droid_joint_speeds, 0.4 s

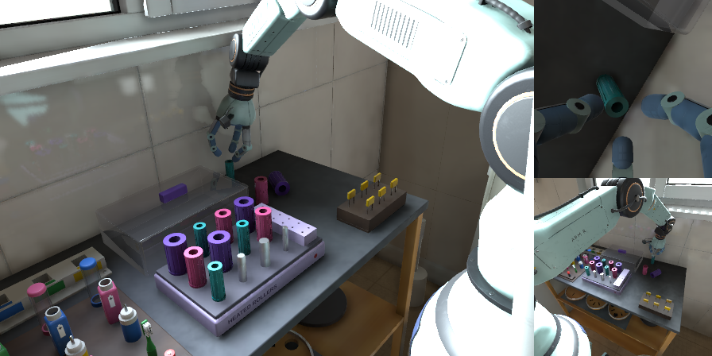R joints 15 60 55 18 49 -28, 682 -142 849, 23 15 -96, 97 2 24, 36, tips 0 -26 146, 22 12 146, -23 13 146. Torso joints 283. Base. Camera -95 445 1272, 66 -60 -46, -69 -72 -5

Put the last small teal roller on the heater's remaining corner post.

[0.00, 0.06, -0.02, 0.01, -0.03, -0.01, 0.80, 0.000, 0.010, -0.004, -0.012, -0.006, -0.004, 0.013, -0.006, -0.005, 0.000, 0.000, 0.000, 0.000]
